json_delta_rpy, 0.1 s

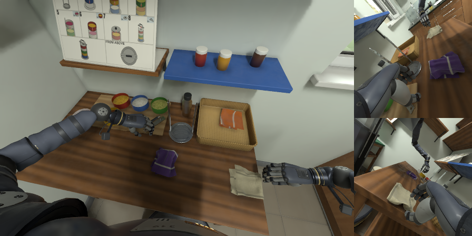R 332 -368 59, 2 46 -89, 2 88 47, 40, tips 15 19 124, 21 74 125, 4 74 125, -13 75 122, -27 77 109. L 458 218 112, 6 -17 -98, -29 94 -18, 40, tips 15 -20 125, 21 -75 125, 4 -75 125, -13 -75 122, -28 -77 109. Base. Head 8 52. Camera 125 10 698, 61 9 -79, 14 -99 0

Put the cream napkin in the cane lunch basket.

{"right": {"position": {"x": -0.9, "y": 2.0, "z": -7.6}, "rotation": {"roll": 2.1, "pitch": 0.2, "yaw": 0.2}}}
